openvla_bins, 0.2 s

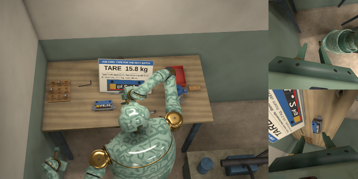R -78 53 1870, -51 15 85, 20 98 -5, 59. L -426 438 1808, 15 10 98, 94 29 -18, 41. Base. Camera 1841, 2 -50 -87

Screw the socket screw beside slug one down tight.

done
